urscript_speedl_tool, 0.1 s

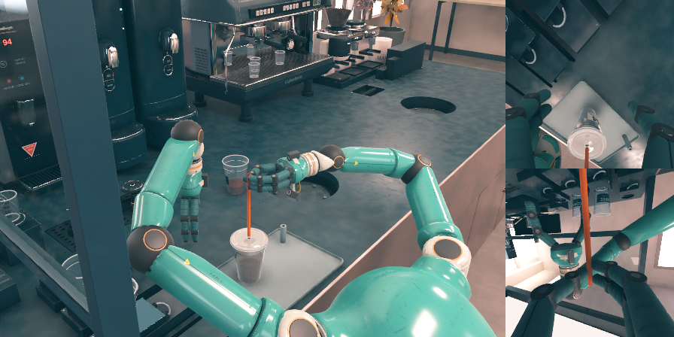R -1 548 1014, -88 2 -47, 47 -1 -88, 4, tips 0 -11 145, 12 10 146, -12 10 147. L -148 662 1009, 0 100 1, 0 -1 100, 112, tips 0 65 145, 12 -64 147, -12 -64 146. Base. Camera 843, 0 45 89, 100 0 0

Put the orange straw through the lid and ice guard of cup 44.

speedl(in_tool([0.013, 0.000, 0.002, 0.00, 0.00, 0.00]), a=5) # right
rq_move(255) # right
set_thumb([0.000, 0.000, 0.000]) # right
set_index([0.000, 0.000, 0.000]) # right
set_middle([0.000, 0.000, 0.000]) # right
speedl(in_tool([0.000, 0.000, 0.000, 0.00, 0.00, 0.00]), a=5) # left
rq_move(28) # left
set_thumb([0.000, 0.000, 0.000]) # left
set_index([0.000, 0.000, 0.000]) # left
set_middle([0.000, 0.000, 0.000]) # left
set_base([0.000, 0.000, 0.00])
